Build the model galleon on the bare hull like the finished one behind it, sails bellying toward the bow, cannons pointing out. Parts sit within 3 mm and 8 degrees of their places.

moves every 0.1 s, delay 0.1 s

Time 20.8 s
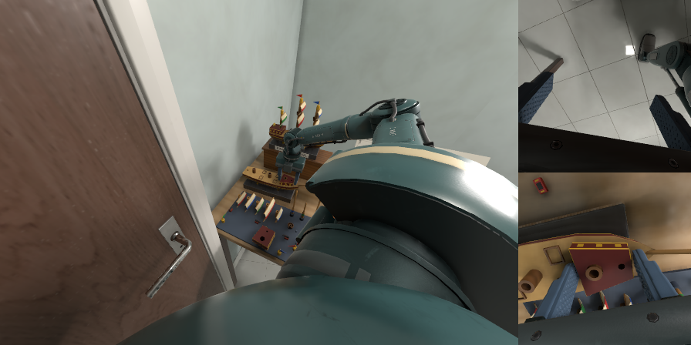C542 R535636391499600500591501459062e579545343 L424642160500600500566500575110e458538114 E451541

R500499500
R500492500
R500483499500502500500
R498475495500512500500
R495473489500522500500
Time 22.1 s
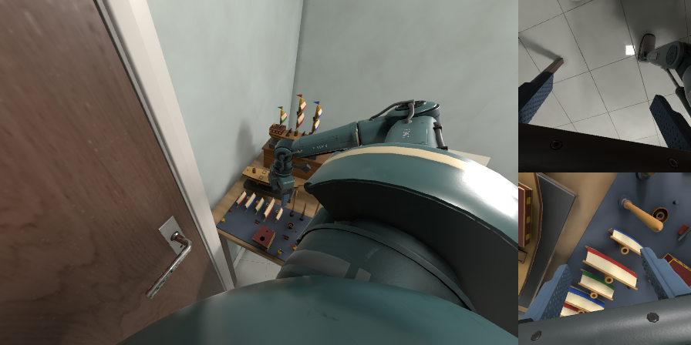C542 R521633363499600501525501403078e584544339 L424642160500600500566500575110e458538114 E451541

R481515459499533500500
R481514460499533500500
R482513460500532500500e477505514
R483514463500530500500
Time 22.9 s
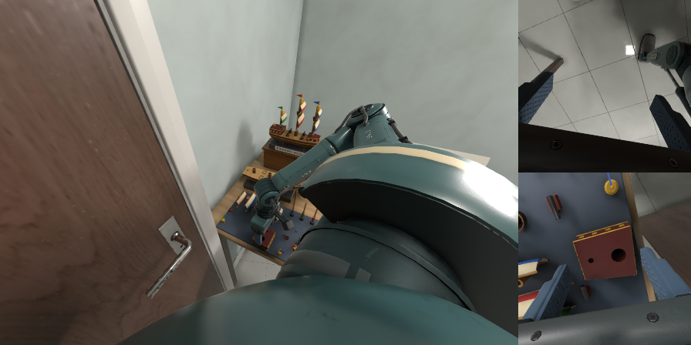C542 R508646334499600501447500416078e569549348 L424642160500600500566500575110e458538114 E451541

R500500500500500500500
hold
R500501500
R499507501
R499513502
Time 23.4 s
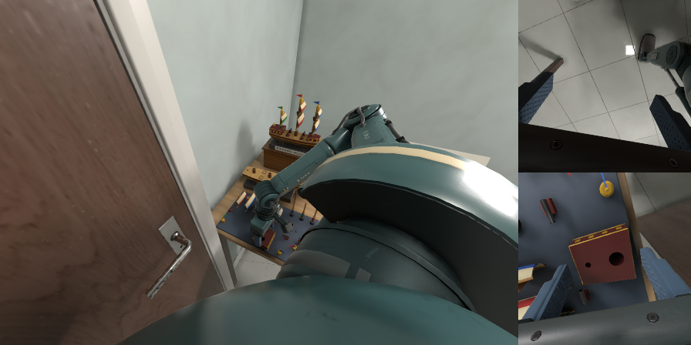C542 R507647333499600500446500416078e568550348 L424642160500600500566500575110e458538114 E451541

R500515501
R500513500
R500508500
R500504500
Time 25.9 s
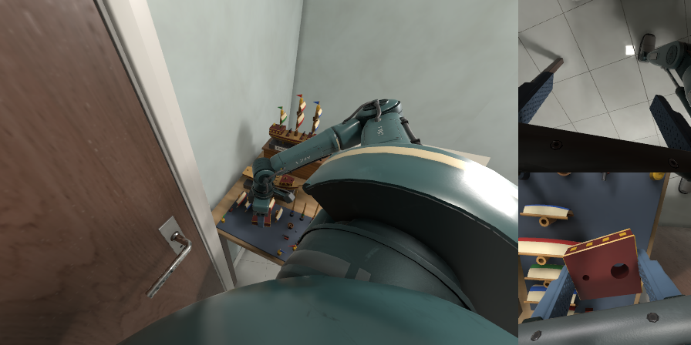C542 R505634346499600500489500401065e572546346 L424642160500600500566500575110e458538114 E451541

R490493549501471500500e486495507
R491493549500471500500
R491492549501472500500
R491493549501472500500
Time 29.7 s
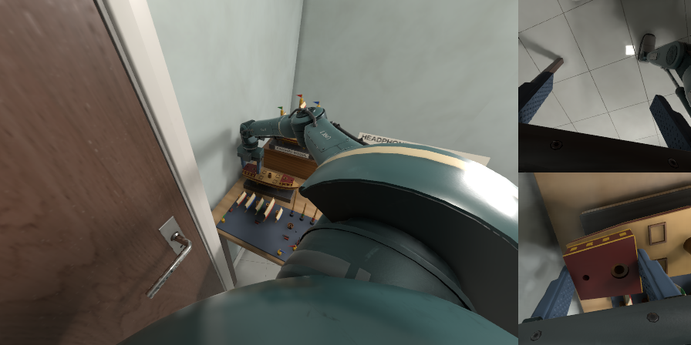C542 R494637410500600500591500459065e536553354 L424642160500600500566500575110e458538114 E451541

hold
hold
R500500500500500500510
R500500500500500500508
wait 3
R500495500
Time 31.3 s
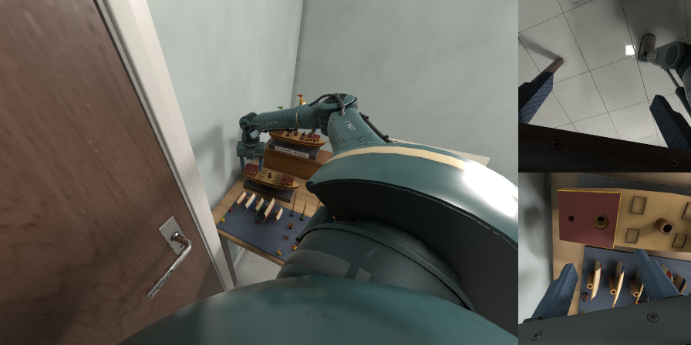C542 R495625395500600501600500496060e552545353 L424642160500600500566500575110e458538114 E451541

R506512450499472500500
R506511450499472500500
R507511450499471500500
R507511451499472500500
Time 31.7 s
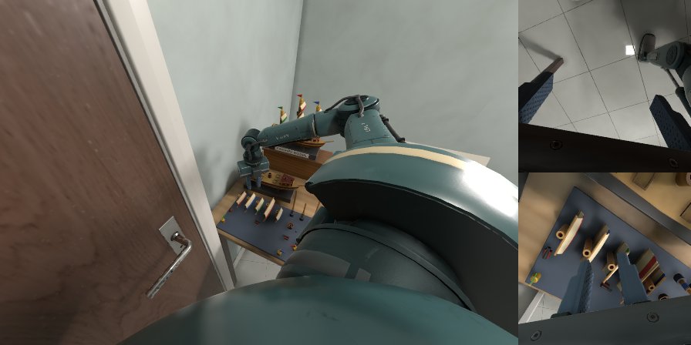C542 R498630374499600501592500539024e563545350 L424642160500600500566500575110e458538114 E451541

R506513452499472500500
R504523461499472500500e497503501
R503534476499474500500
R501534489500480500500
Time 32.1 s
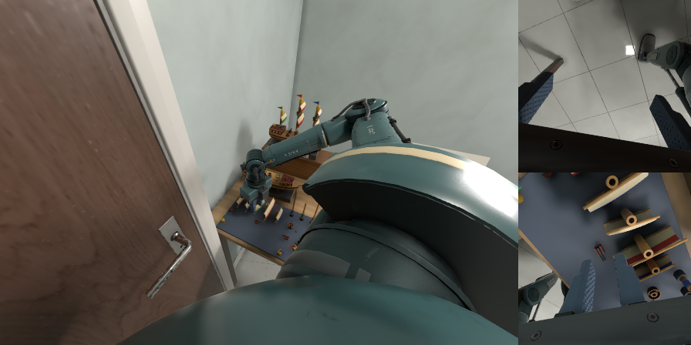C541 R500637354499600501567500574024e566547349 L424642161500600500566500575110e458538114 E451541

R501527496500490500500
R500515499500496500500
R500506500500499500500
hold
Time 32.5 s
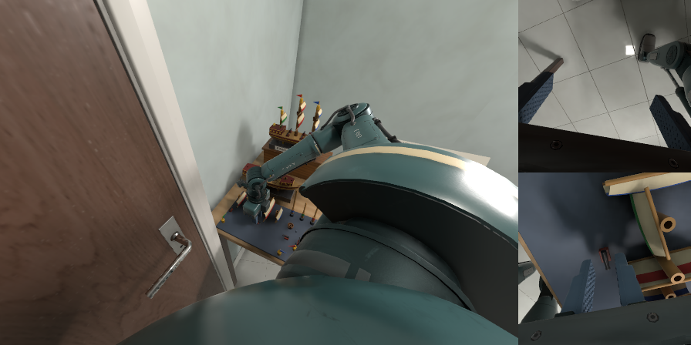C542 R501649351499600501551500586024e561550351 L424642160500600500566500575110e458538114 E451541

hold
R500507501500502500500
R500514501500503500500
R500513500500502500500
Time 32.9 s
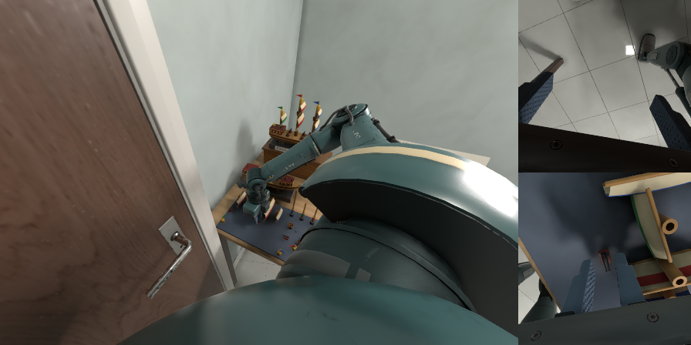C542 R500651351499600501552500586024e561551351 L424642160500600500566500575110e458538114 E451541

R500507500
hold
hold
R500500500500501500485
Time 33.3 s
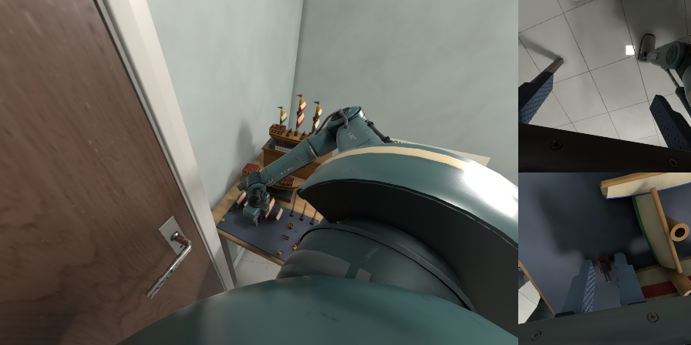C542 R500654351499600501553500585024e559552351 L424642160500600500566500575110e458538114 E451541

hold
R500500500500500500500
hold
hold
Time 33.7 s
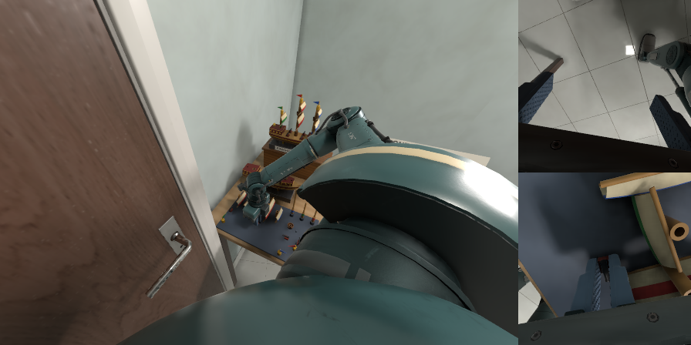C542 R500654351499600501554500584011e559552351 L424642160500600500566500575110e458538114 E451541

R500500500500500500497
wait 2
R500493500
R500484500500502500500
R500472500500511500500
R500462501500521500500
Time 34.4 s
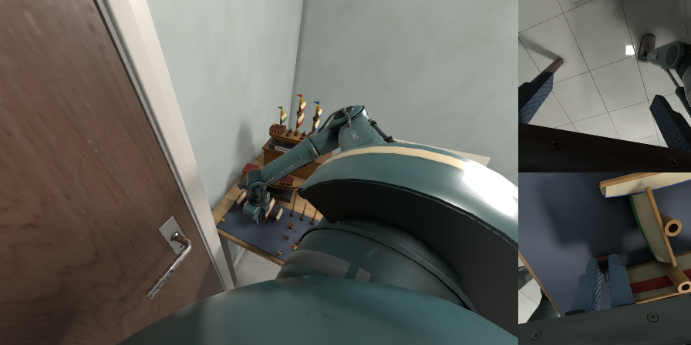C542 R500651351499600501555500584011e561551351 L424642160500600500566500575110e458538114 E451541

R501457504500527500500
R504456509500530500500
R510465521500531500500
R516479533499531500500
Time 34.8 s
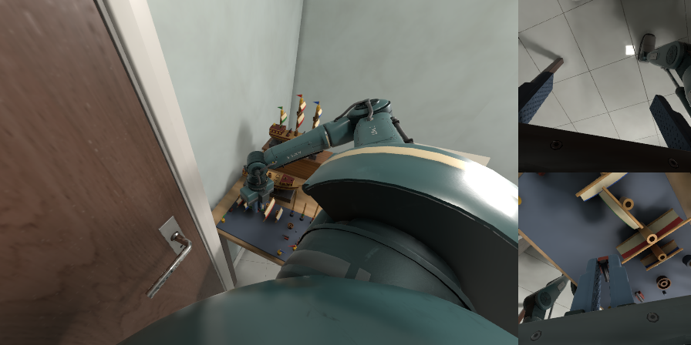C542 R501632353499600501582500557011e570546348 L424642160500600500566500575110e458538114 E451541

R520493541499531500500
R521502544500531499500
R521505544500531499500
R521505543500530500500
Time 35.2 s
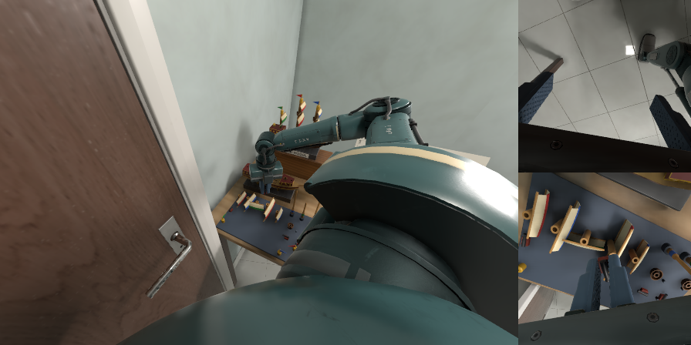C542 R510628370499600500599501512011e575545345 L424642160500600500566500575110e458538114 E451541

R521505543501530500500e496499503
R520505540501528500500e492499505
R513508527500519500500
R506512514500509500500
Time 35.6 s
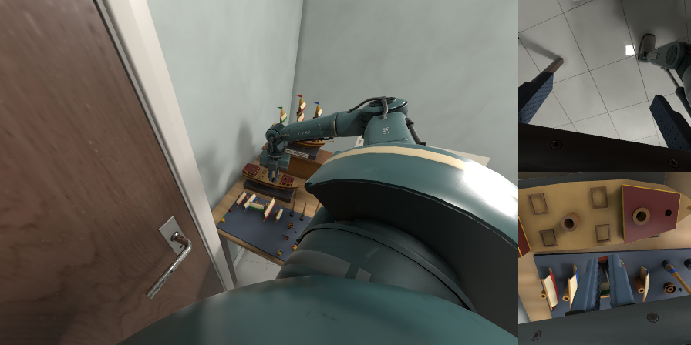C542 R519630388499600500594501466011e573545346 L424642160500600500566500575110e458538114 E451541

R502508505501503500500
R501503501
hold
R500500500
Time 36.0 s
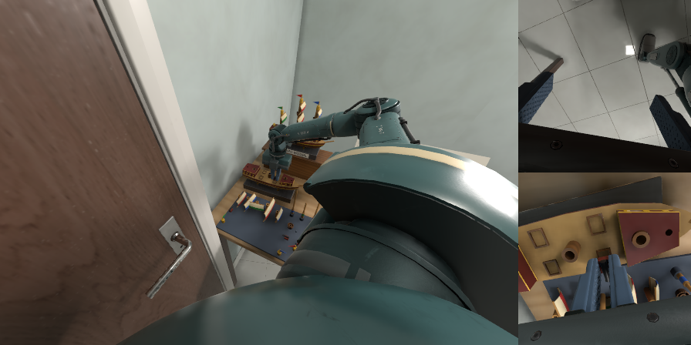C542 R521633392499600501591501458011e571545347 L424642160500600500566500575110e458538114 E451541

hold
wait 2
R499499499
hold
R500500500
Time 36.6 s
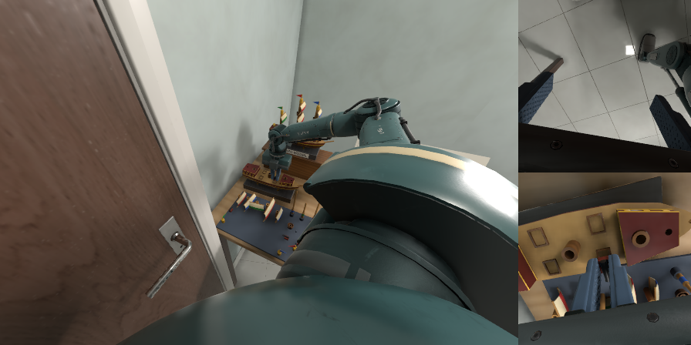C542 R521633392499600501591501459011e571545347 L424642160500600500566500575110e458538114 E451541

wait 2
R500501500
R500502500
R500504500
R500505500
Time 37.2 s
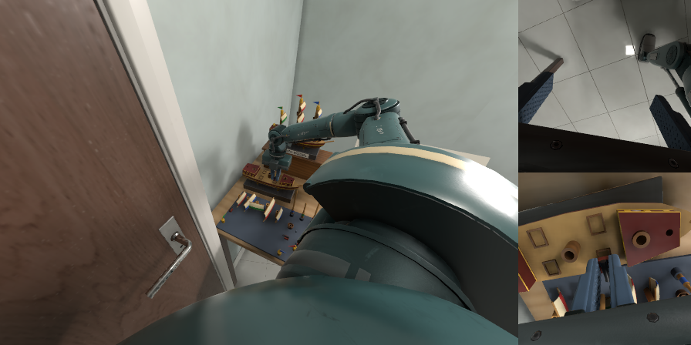C542 R521634392499600501591501459011e571545347 L424642160500600500566500575110e458538114 E451541

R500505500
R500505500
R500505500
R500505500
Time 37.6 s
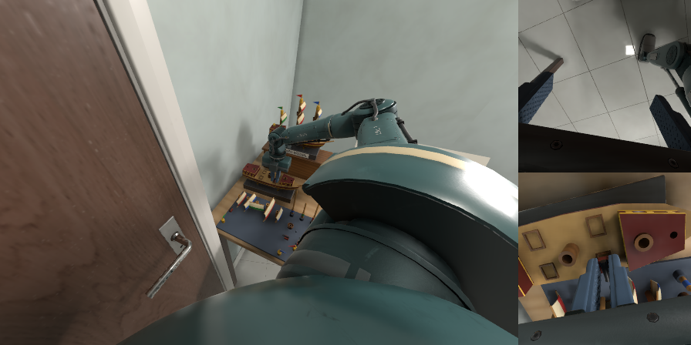C542 R521636392499600501591501459011e570546347 L424642160500600500566500575110e458538114 E451541

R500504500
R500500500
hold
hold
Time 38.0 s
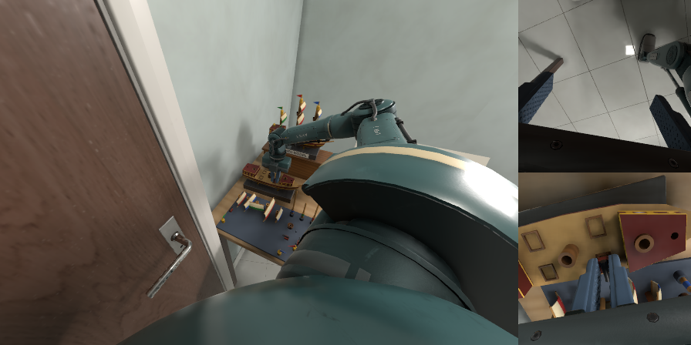C542 R521636392499600501591501459011e570546347 L424642160500600500566500575110e458538114 E451541

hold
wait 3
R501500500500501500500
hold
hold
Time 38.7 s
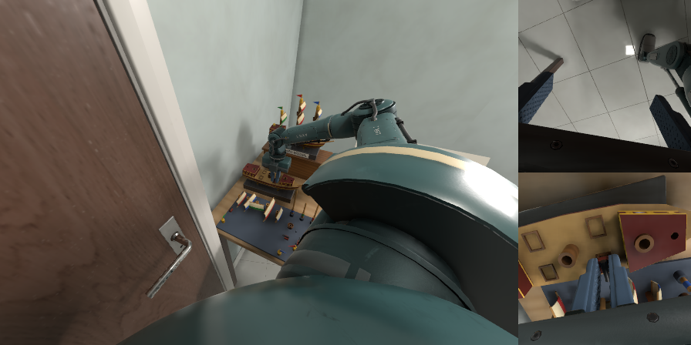C542 R521636392499600501591501458011e570546347 L424642160500600500566500575110e458538114 E451541

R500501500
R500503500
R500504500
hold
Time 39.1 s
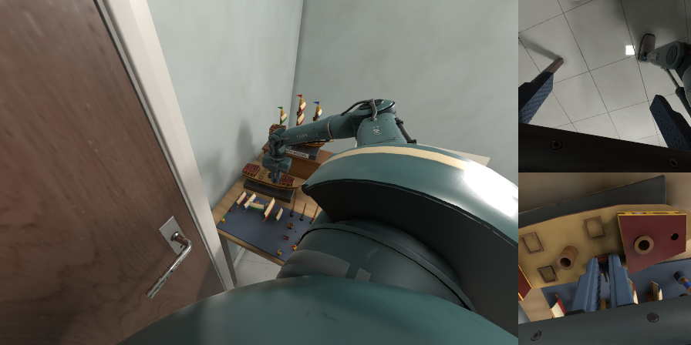C542 R521637392499600501591501458011e570546347 L424642160500600500566500575110e458538114 E451541

hold
R500501500
hold
hold
hold
R500500500
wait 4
R500500500500500500508
hold
hold
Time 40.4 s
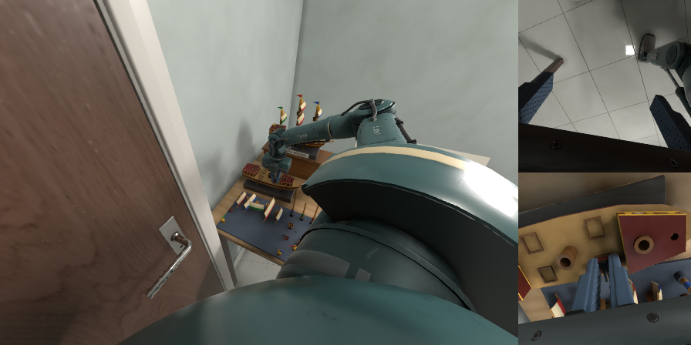C542 R521637392499600501591501458013e570546347 L424642160500600500566500575110e458538114 E451541

hold
R500496500
R500490500
R496481499499500500500
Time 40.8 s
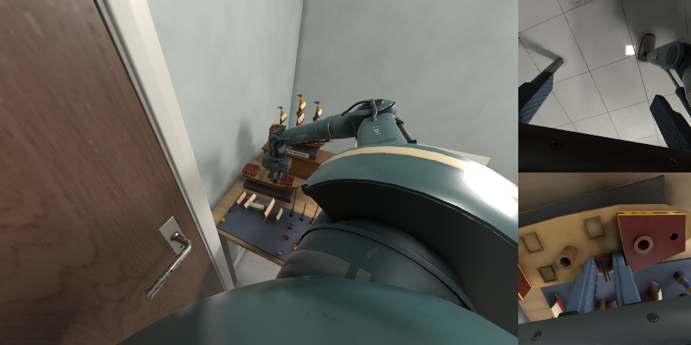C542 R521636392499600501591501458019e570546347 L424642160500600500566500575110e458538114 E451541

R490471495497500501500
R478475488496499502500
R465493480495499502500
R455507474494500502500
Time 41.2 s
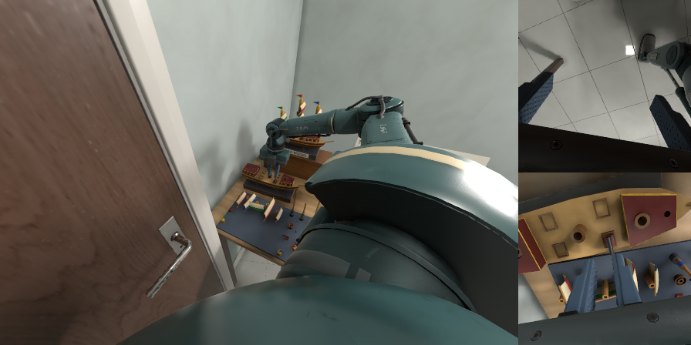C542 R516626389497600497591501458019e571544347 L424642160500600500566500575110e458538114 E451541

R452510473494500502500
R453510473495499503500
R453510473495499503500e469505509
R454510474495500502500e466505508
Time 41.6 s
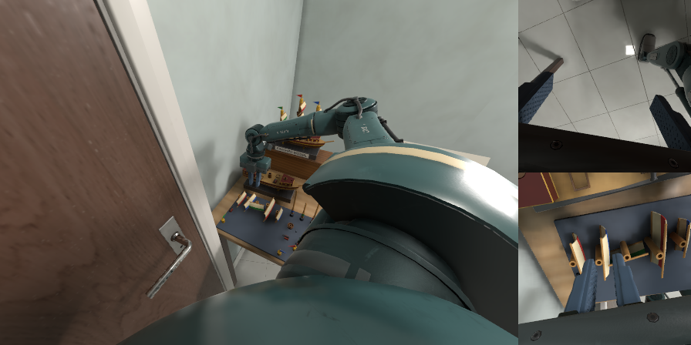C542 R495630378494599489591501459019e560547351 L424642160500600500566500575110e458538114 E451541

R453510474495500502500e463506507
R460517477495500503500
R472530484495499503500
R484536491496499502500
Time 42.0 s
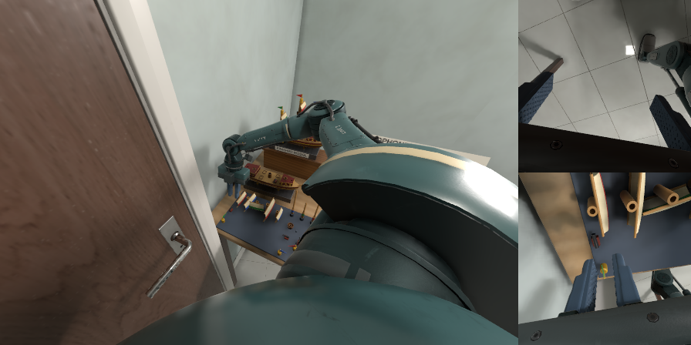C542 R476635367491598481591501459019e545550354 L424642161500600500566500575110e458538114 E451541

R494530496497500501500
R499519499499500501500
hold
hold
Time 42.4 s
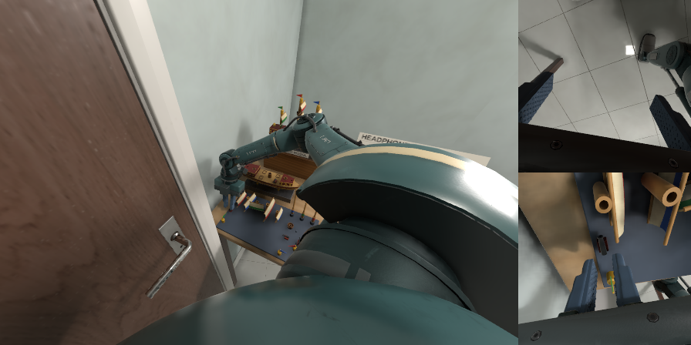C542 R471648364489597476592500460019e537557354 L424642160500600500566500575110e458538114 E451541

hold
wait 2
R501500500
hold
R501501500
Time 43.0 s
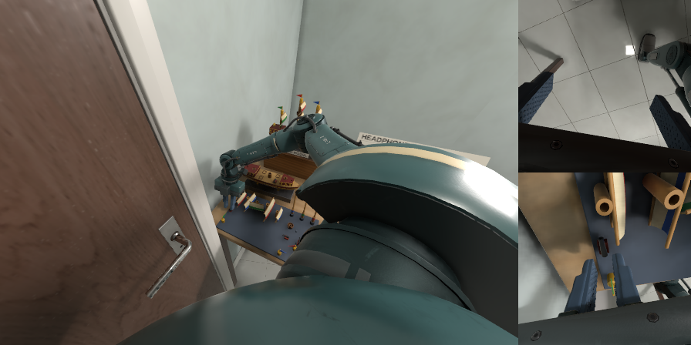C542 R471648364489597477592501460019e538557354 L424642160500600500566500575110e458538114 E451541

hold
hold
R500507500500501500505
R500514500
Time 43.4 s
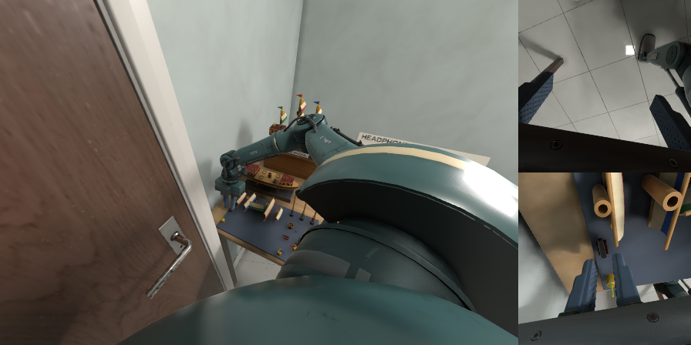C542 R472648364489597477592501460019e538557354 L424642160500600500566500575110e458538114 E451541

R500513500
R500507500
hold
R500500500
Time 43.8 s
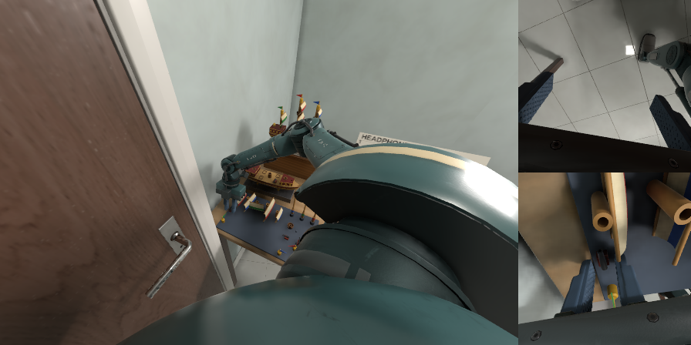C542 R472653364489597477591501459024e536560353 L424642160500600500566500575110e458538114 E451541

R500500500500500500485
hold
hold
R500501500
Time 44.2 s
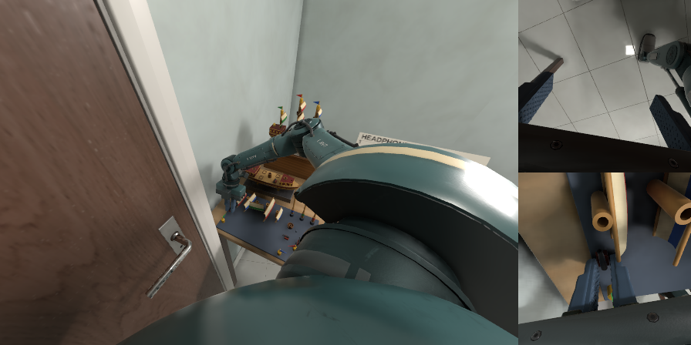C542 R472653364489597477591501459012e536560353 L424642160500600500566500575110e458538114 E451541

hold
R500501500500500500497
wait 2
R500493500
R500483500
R501468501
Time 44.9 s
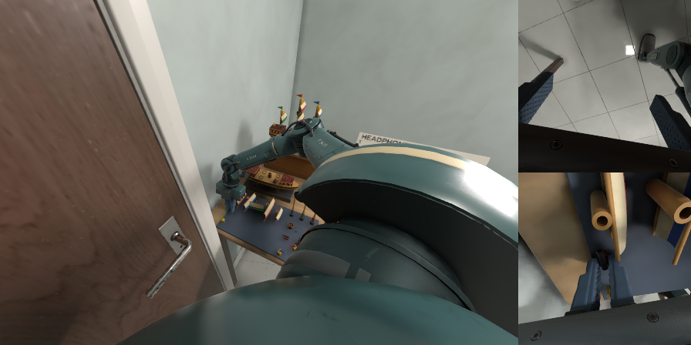C542 R472652364489597477591501459011e537559353 L424642160500600500566500575110e458538114 E451541

R505460504
R518462512
R531470521e529482499
R539478527
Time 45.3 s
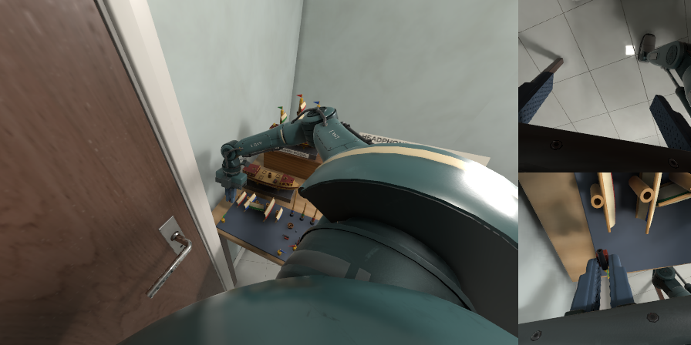C542 R475637367489597477591501459011e545552354 L424642161500600500566500575110e458538114 E451541

R542484529
R544486529
R544486530500501500500
R542486529
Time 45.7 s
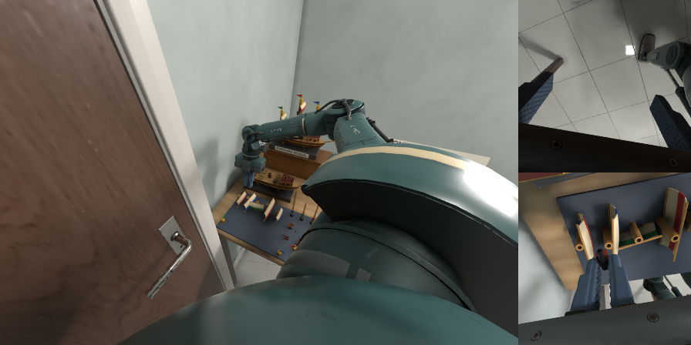C542 R494629379489597477591501459011e557548352 L424642160500600500566500575110e458538114 E451541

R543486529
R543485530
R542489529
R534506523
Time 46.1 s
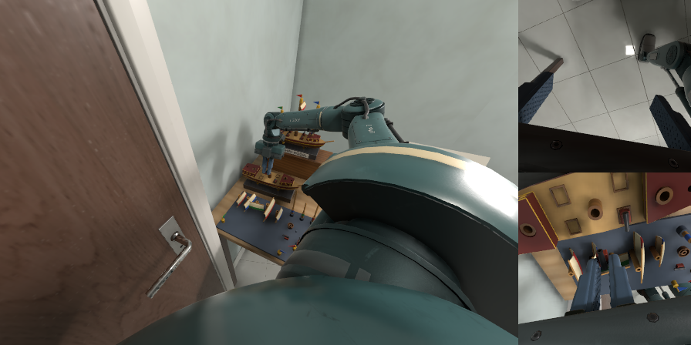C542 R513622392488597477591501458011e565546350 L424642160500600500566500575110e458538114 E451541

R524523516
R513529509e488507504
R503524503
R500513500
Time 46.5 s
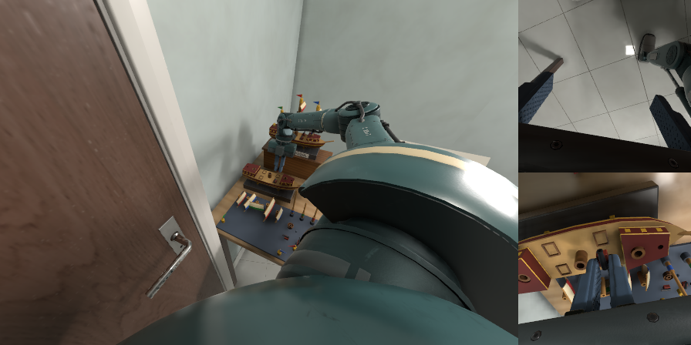C542 R524629399488596476591501458011e563549350 L424642160500600500566500575110e458538114 E451541

R500505499
hold
hold
hold
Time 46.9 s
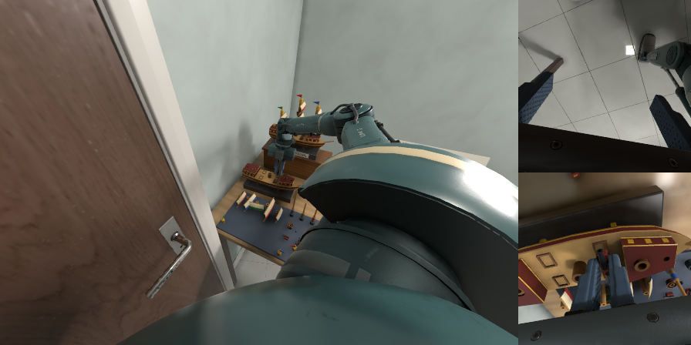C542 R524633399489597477591501458011e561550351 L424642160500600500566500575110e458538114 E451541

hold
R500501501
R500503501
R500504501
R500504500
